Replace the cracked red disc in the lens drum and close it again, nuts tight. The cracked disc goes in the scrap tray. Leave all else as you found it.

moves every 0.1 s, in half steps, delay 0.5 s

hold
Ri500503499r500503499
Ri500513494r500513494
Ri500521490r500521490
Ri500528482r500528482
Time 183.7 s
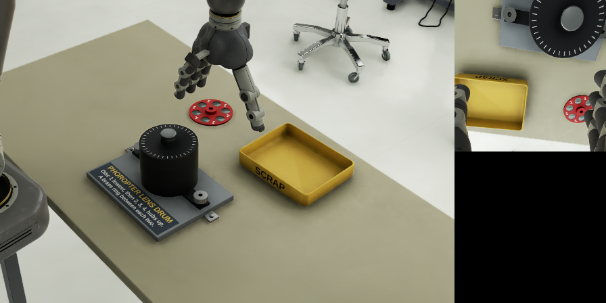C540 R506721556500600500427500569152t500408676i530590678m500590678r470590678e417626519

Ri500521485r500521485
Ri500512490r500512490
hold
Ri500508494r500508494
Rt500501500i500507494m500499500r500507494
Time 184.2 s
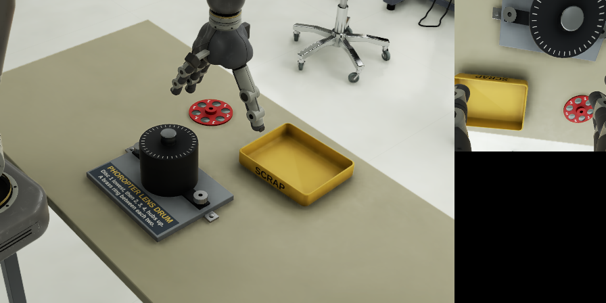C540 R506721556500600500427500569152t500408676i530611668m500590678r470611668e417626519

R498500496500506500500t500509500m500491500
R496502491501518502500t500512500m500488500
R494504485500526504500t500511500m500489500
R492506482500532504500t500509499m500490499
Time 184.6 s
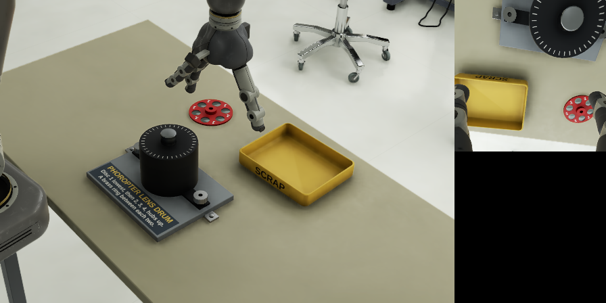C540 R506721556500600500427500569152t500407676i530619662m500590678r470619662e417626519

R490506481500534504500t500508499m500489499
R490504481500534504500t500507500m500489500
R492506482500534504500t500507500m500488500
R492506482500534504500t500507500m500488500
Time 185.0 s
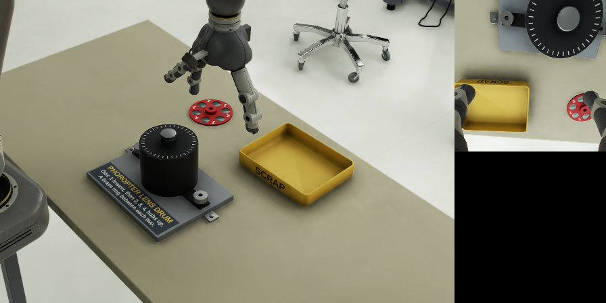C540 R505721554498600500436499577137t500418676i530624657m500579679r470624657e417625519

R491506480500534504500t500507500m500488500
R491504480502534504500t500508500m500488500
R492504482501534502500t500508500m500488500
R492504482499534503500t500509500m500488500
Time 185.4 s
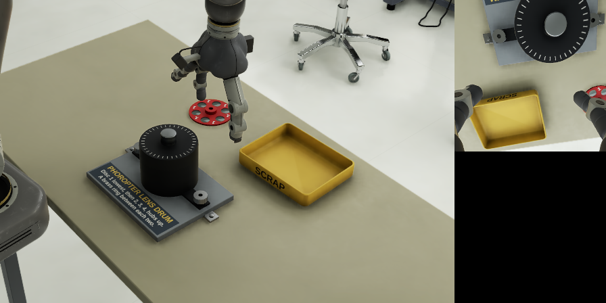C540 R503723550495600501459497591117t500426676i530624657m500566678r470624657e416625518

R490506482500532504500t500509500m500488500
R492506482500532504500t500510500m500488500
R491506480500534504500t500510500m500488500
R490506481500534504500t500510500m500488500
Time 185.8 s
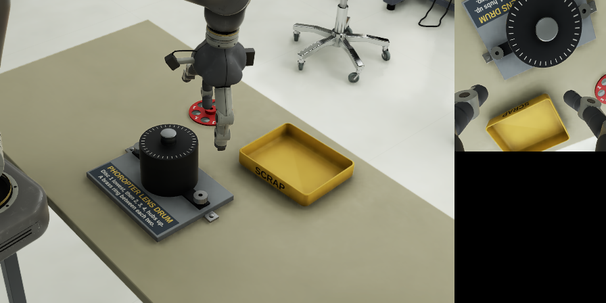C540 R501724545493600503485496599094t500434676i530624657m500552678r470624657e415625517

R490506482500534504500t500510500m500490500
R492504482500534504500t500511500m500495500
R491504480502534504500t500512500m500496500
R490504481502534504500t500512500
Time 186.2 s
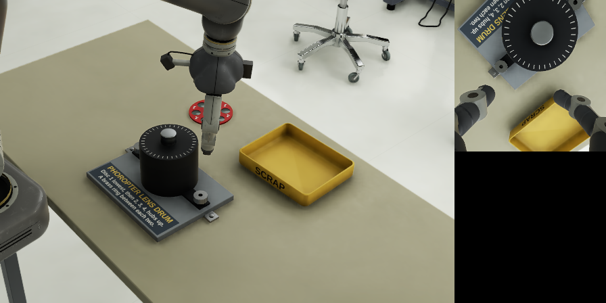C540 R499725541491599505512496599071t500444676i530624657m500538678r470624657e414624516

R490504481500534504500t500513499
R492506482500534504500t500502499m500498499
R492506482500532504500t500510497i500498501m500485495r500498501
R491506480500532504500t500504500i500500499m500501500r500500499
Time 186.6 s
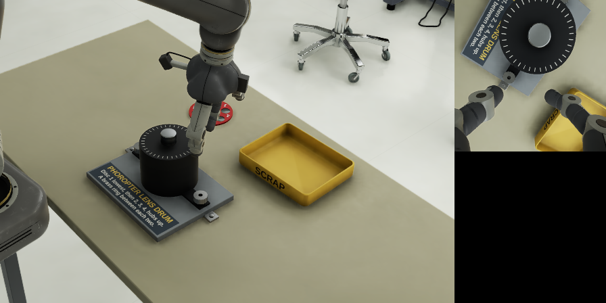C540 R497726537490599508538497592051t500455676i530624657m500529678r470624657e412624515

R492504482500532504500i500501499m500503501r500501499
R493504483499528503500t500503501
R493504490501518502500t500508498i500498502m500488496r500498502
Rt500516494i500493506m500473489r500493506
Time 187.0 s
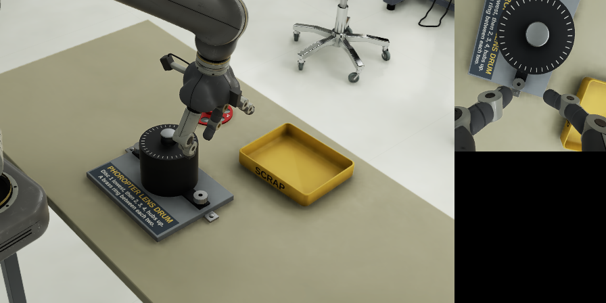C540 R495728533489599511561498579037t500464675i530624658m500525677r470624658e411624514

Rt500500501i500501500m500502501r500501500
Rt500496502m500512504
hold
hold
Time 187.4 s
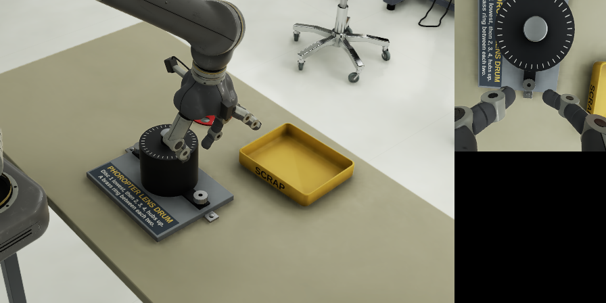C540 R493729529489598513576500565032t500470675i530625657m500525677r470625657e409623513

R502498499
R504500498
R505520496503500503500
R508544492504500505500
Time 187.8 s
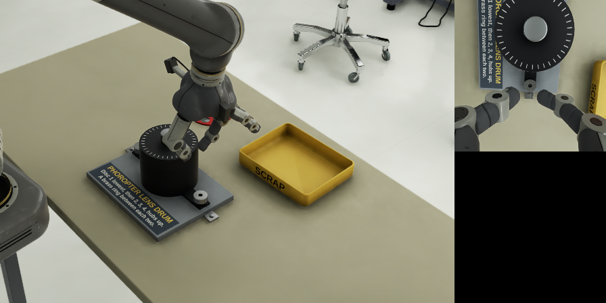C540 R493729529489598513576500565029t500472675i530624657m500525678r470624657e409623513

R512568488507502506500
R514582487509502507500
R509582492
R504572494503500501500
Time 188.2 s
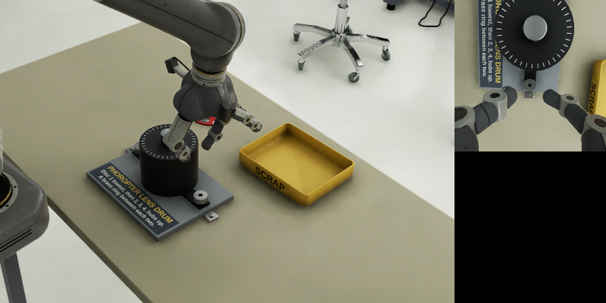C540 R494730529488598514576500565033t500471676i530625657m500527678r470625657e411624513

R499550498
R500530500
hold
R498502501
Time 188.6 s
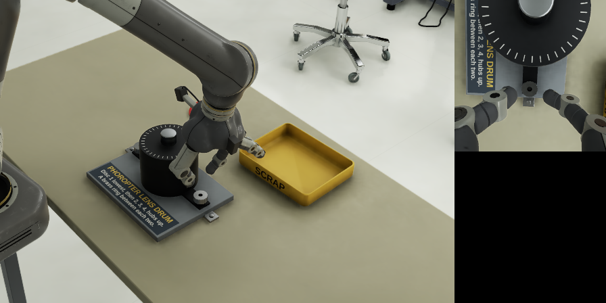C540 R496747527483597519576501564033t500471676i530625657m500527678r470625657e424627515

hold
hold
R529500507
R555500511
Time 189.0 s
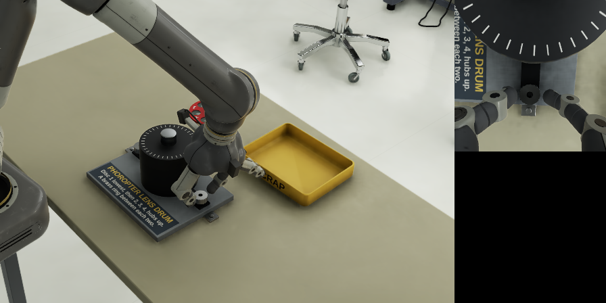C540 R496755526483597520576500564033t500471676i530625657m500527678r470625657e428629515

R557502511
R544502512t500508498
R521502519t500510498
R504500524t500508498
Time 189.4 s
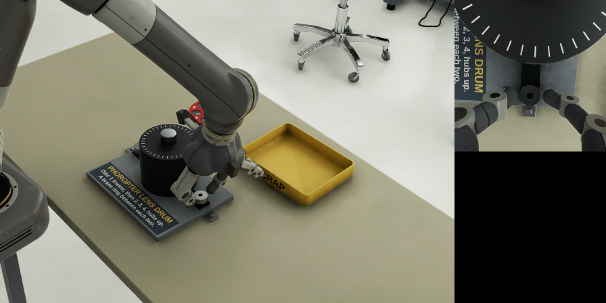C540 R498755527484597520576500564035t500469676i530625657m500527678r470625657e430630516

R483500527t500506499
R464500528
R448500522t500499501
R446502510t500494502
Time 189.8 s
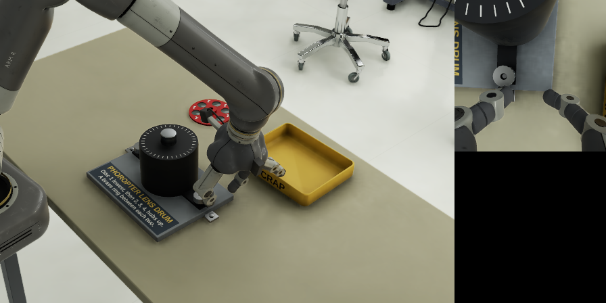C540 R508755529483597519576500565035t500469676i530625657m500527678r470625657e437633517

R455504497t500488504
R470504485t500485505
R493504475t500484505
R515502470t500486503
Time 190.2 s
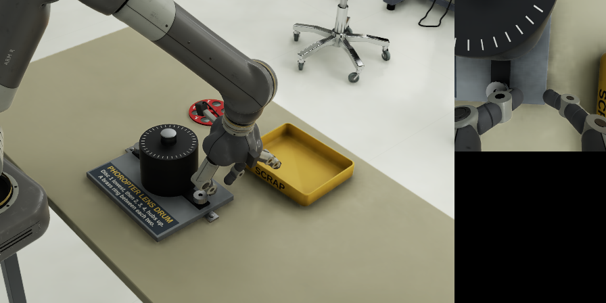C540 R502754534484597520576500565022t500482672i530625657m500527678r470625657e432631518

R536502467t500490502
R551502472
R553502486t500504499
R545500503t500510498
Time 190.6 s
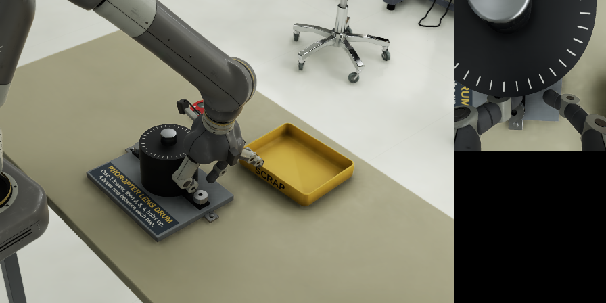C540 R496755533483597520577500564031t500473676i530625657m500527678r470625657e428629517

R524500516t500512498
R503500523t500513498
R481500528t500511498
R462500534t500509498
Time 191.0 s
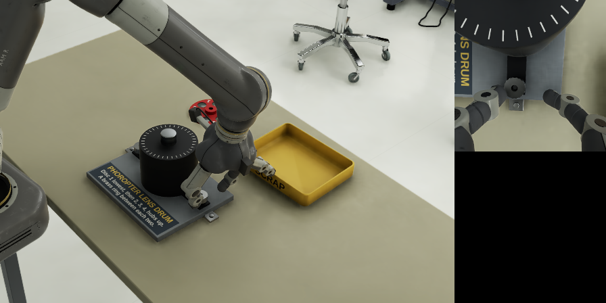C540 R504755527483597520577500564047t500457678i530625657m500527678r470625657e435632516

R444500532t500504499
R439500515t500495502
R453502496t500489504
R471504484t500486505
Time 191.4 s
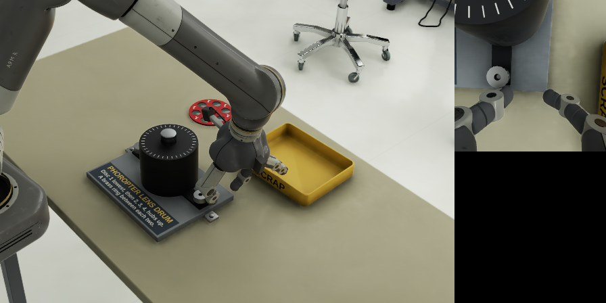C540 R508755530484597519576500565032t500471675i530625657m500527678r470625657e436633518

R495504474t500484505
R515504468t500485504
R537502465t500489502
R553502471
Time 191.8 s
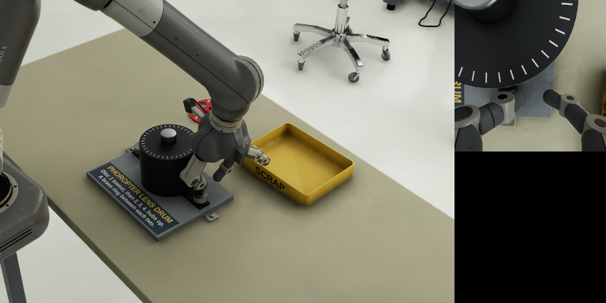C540 R497754535484597520576500565022t500482672i530625657m500527678r470625657e429629518

R554500488t500504499
R543500503t500510498
R524500516t500512498
R504500524t500513498
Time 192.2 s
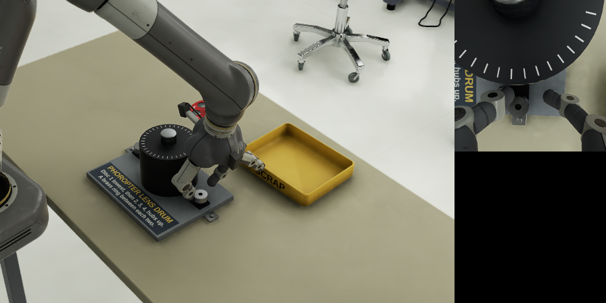C540 R499755530483597520577500564044t500460678i530625657m500527678r470625657e431630517

R481500528t500511498
R461500532t500509498
R445500528
R441500514t500494502
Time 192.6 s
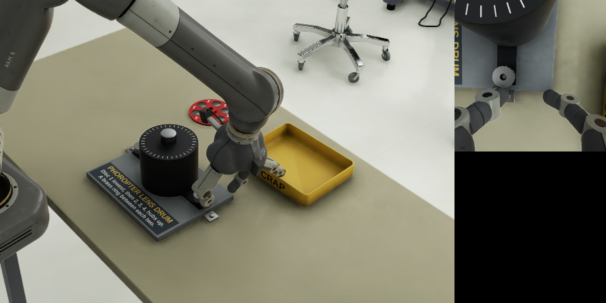C540 R508755529483597520576500565041t500463677i530625657m500527678r470625657e437633517

R453502496t500488504
R471504484t500484505
R495504474t500483505
R515504468t500484504
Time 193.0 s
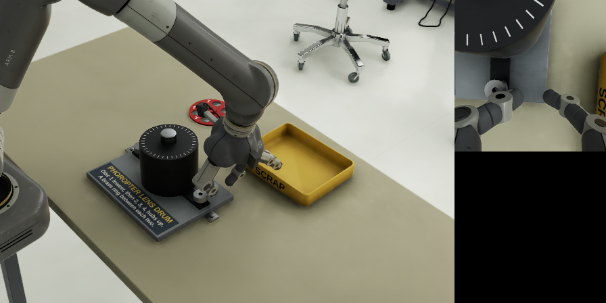C540 R503755534484597520576499565020t500484671i530625657m500527678r470625657e433631518

R537502465t500488503
R552502469t500496501
R554500488t500504499
R543500503t500510499
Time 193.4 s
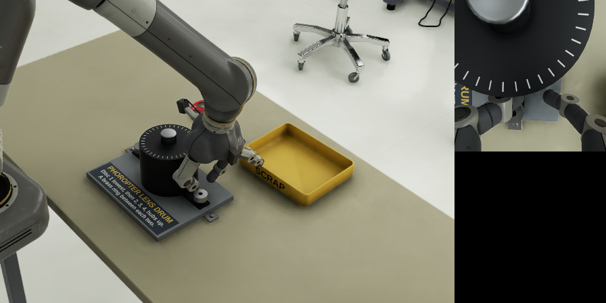C540 R496755534483597520576500564030t500474675i530625657m500527678r470625657e428629517

R524500516t500512498
R504500524t500513498
R481500528t500511498
R461498532t500509498
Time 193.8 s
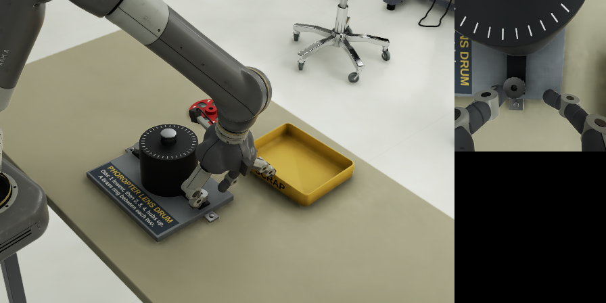C540 R505755527483597520577500564047t500457678i530625657m500527678r470625657e435632517

R445498530
R440502517t500494502
R451506497t500488504
R468506481t500485504
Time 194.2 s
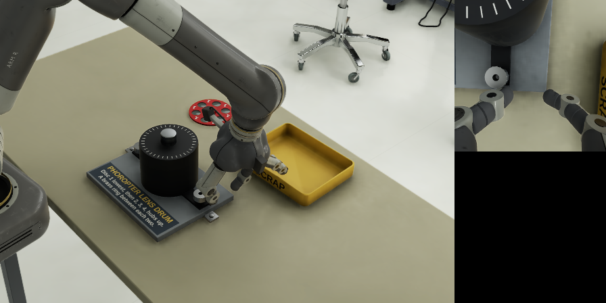C540 R508755530484597519576500565032t500472675i530625657m500527678r470625657e436633518

R492504471t500483504
R514502466t500485503
R536500467t500490502
R550500474
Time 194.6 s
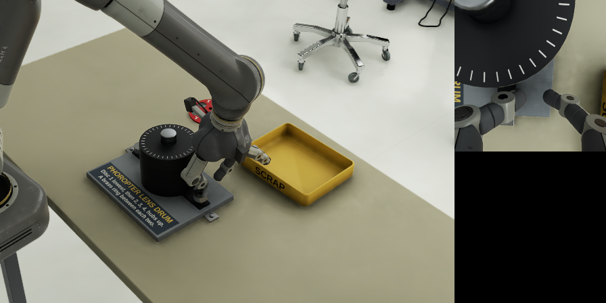C540 R497754536484597520576500565021t500483672i530625657m500527678r470625657e429629518

R553502491t500503500
R544502505t500508499
R525502518t500510499
R505500526t500509499
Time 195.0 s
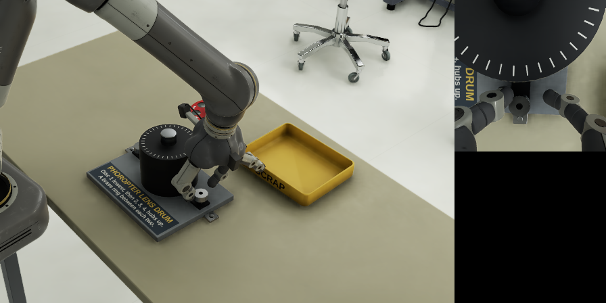C540 R499755529483597520577500564043t500461677i530625657m500527678r470625657e430630516

R483500527t500508499
R463500526
R448502520
R442504512t500495501
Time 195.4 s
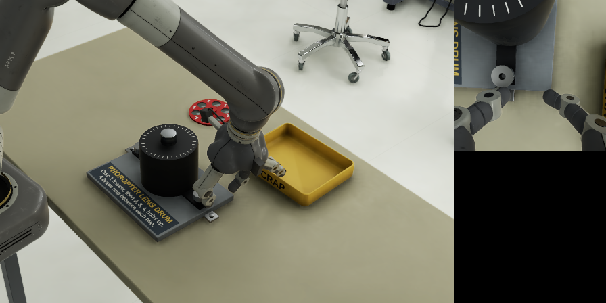C540 R508755529483597520576500565039t500465677i530625657m500527678r470625657e437633517

R445506499t500489503
R461508484t500483505
R491506469t500483505
R511500469499500498500t500494501
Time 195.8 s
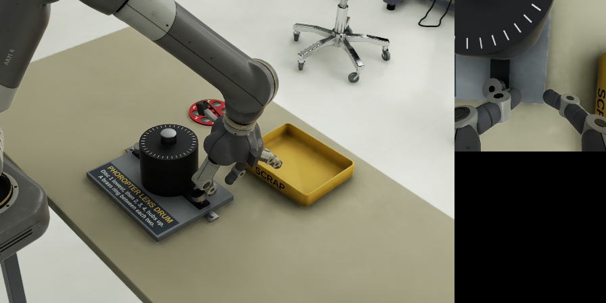C540 R503754534484597519576500565022t500481673i530625657m500527678r470625657e433631518

R505498472490500491500
R494498476483500486500
R490498487487500490500t500503499
hold
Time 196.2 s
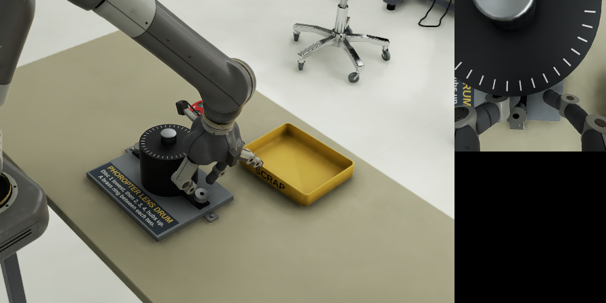C540 R496755532483597520576500565034t500470676i530625657m500527678r470625657e428629517

Rt500502500
hold
R500500500497500497500t500504500m500496500
R499500503486500488500t500505500m500495500
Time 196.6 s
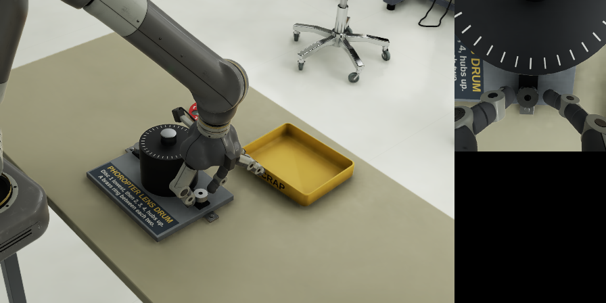C540 R496755527491599512576500564036t500468676i530625657m500527678r470625657e423627517

R495500504480500483500t500505500
R496498506486500487500t500505500m500495500
Rt500505500m500495500
R502500499t500501500m500499500
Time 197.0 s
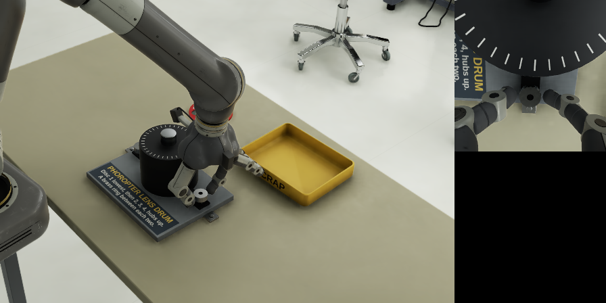C540 R496755527491599510576500564033t500470676i530625657m500527678r470625657e423627517

Rt500504498i500497503m500493497r500497503
R500498500t500509497i500493506m500486495r500493506
R500494500t500511496m500482493
R500482500i500492506r500492506
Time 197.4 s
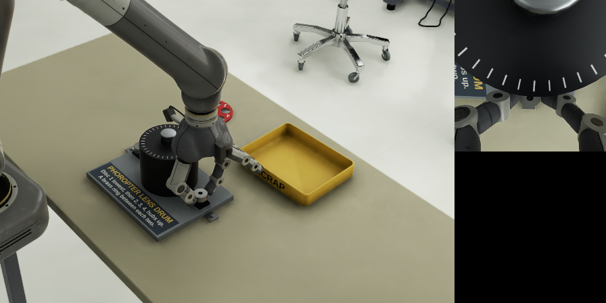C540 R496755527500600500577500564024t500475676i530625657m500522678r470625657e418625518

R502474499t500512496i500492506m500483494r500492506
R509468492i500492506r500492506
R520464481i500492505r500492505
R540474461i500492505r500492505
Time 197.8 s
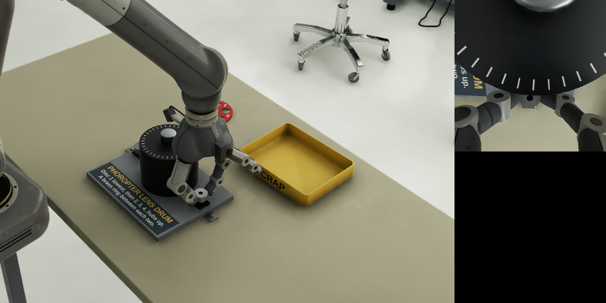C540 R496754527500600500577500564022t500476676i530620661m500521678r470620661e417625518

R555490446i500492505r500492505
R557498445i500492505r500492505
R550500455i500492505r500492505
R531510471i500492504r500492504
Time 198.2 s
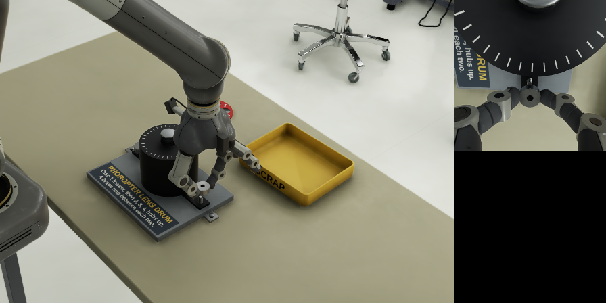C540 R498747525500600500577500564022t500476676i530611667m500521678r470611668e415625516

R515526485
R507546495
R502560499i500497501r500497501
R498552501
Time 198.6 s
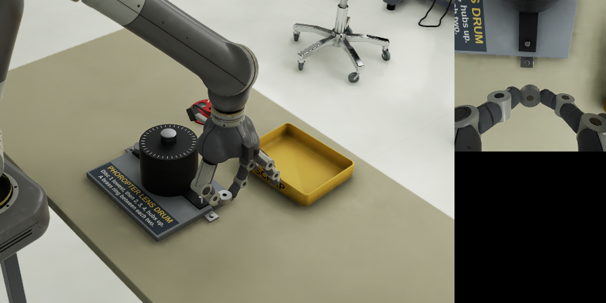C540 R510746514500600500576500564022t500476676i530602673m500521678r470602673e424627516

R497534499
R498514501
hold
hold
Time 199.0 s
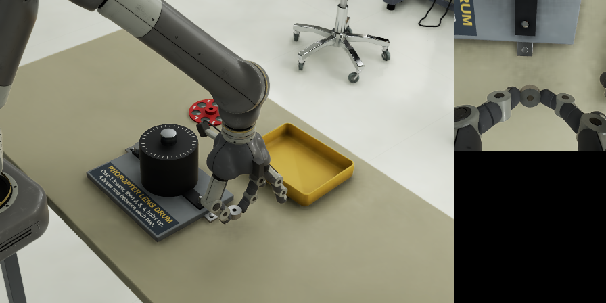C540 R512756512500600500577500564022t500476676i530596676m500521678r470596676e431630517

hold
R499502498t500508497m500487495
R499506498t500503499m500495499
R500504500t500499500m500501500
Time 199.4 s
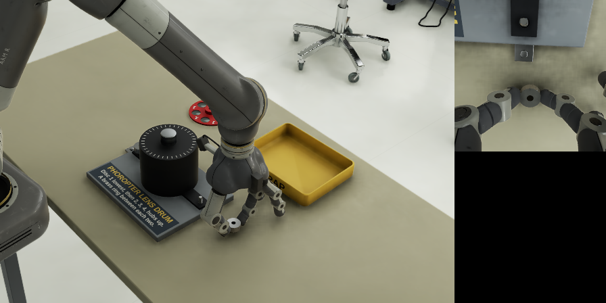C540 R512760512500600500577500564022t500476676i530594676m500521678r470594676e433631518

Rt500498500m500502500
Rt500497500m500503500
R500498500t500496500m500503500
R500486500m500503500
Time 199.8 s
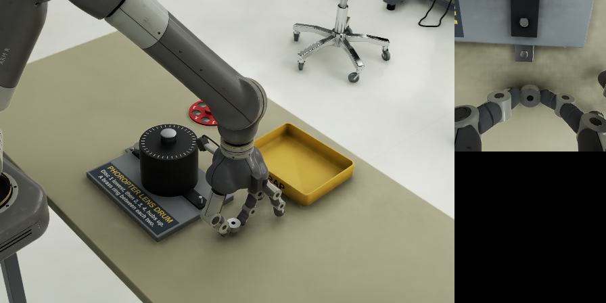C540 R512761512500600500577500564022t500476676i530594676m500521678r470594676e433631517

R500470500i500511494m500503500r500511494
R498448501i500517491r500517491
R495430504t500499500i500517491r500517491
R482424519497500499500i500516490r500516490
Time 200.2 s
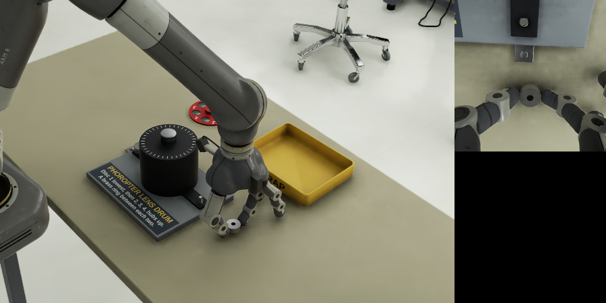C540 R512761512500600500577500564028t500473676i530594676m500524678r470594676e433631518

R466430538495500498500i500514489r500514489
R452434555494500496500i500512491r500512491
R444436563493500494500r500508493
R441438564491500495500i500504497
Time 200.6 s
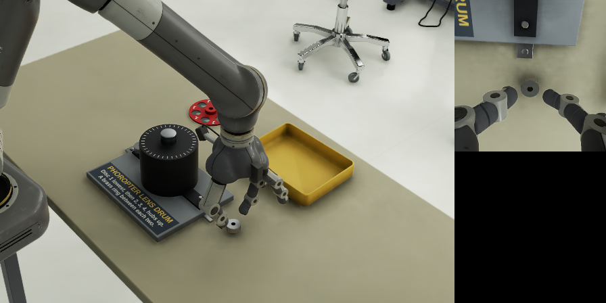C540 R511750512500600500577500564033t500471676i530608669m500527678r470608669e427628517

R439442567492500497500i500501499
R438450570494500496500r500501499
R434460574494500496500
R431474577491500495500
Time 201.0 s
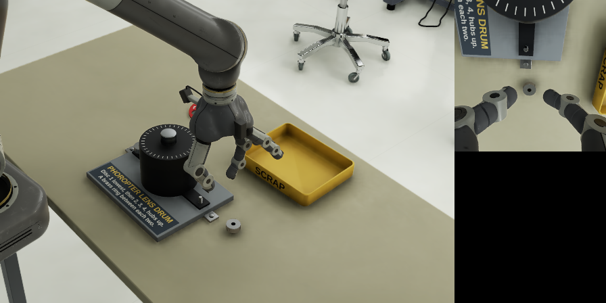C540 R502734523505600496577499564034t500471676i530623658m500527678r470623658e409623515

R430492580491500495500
R430504580491500495500
R429514578491500495500
R438536570494500496500
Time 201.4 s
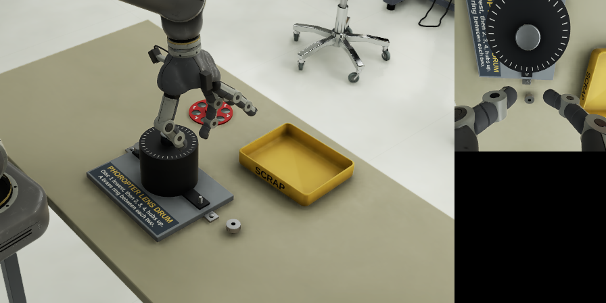C540 R487723539509599490577499564034t500470676i530624657m500527678r470624657e394622511

R450562556497500497500
R467584540497500497500
R478596525
R487594514
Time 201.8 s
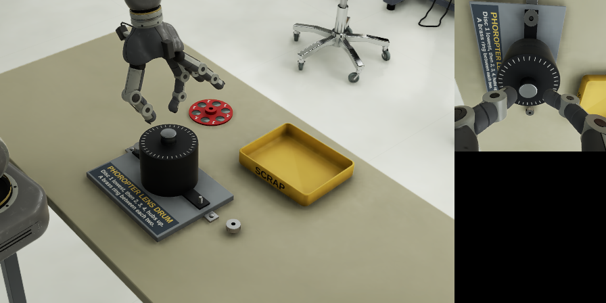C540 R472723556514598483577500564034t500470676i530624657m500527678r470624657e389622510

R495582504
R498560501
R500538500
R500518500
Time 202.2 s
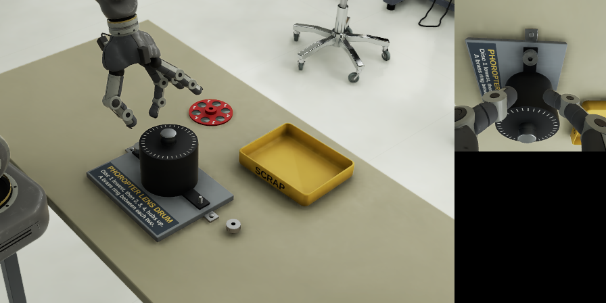C540 R463740566517596479577501564034t500470676i530624657m500527678r470624657e396622516

hold
hold
R527498506
R550498511
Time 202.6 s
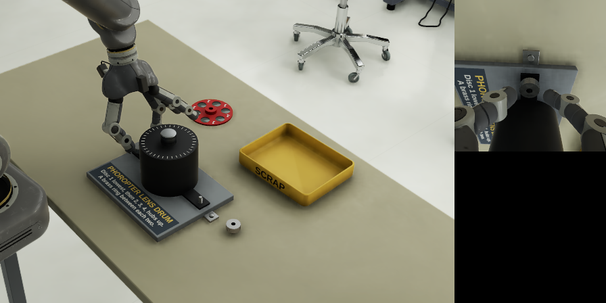C540 R462754566516597480577501564034t500470676i530624657m500527678r470624657e403623523

R556500509500498500500
R549500512t500509499
R528500521t500513498
R505500526t500513498
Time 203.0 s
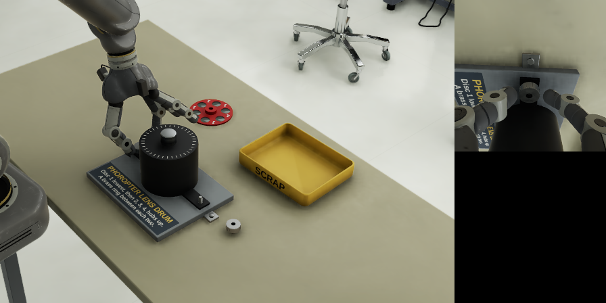C540 R464755567516597480577500564036t500468676i530624657m500527678r470624657e405623524

R481500528t500509498
R463500526
R450502521
R447502509t500494502
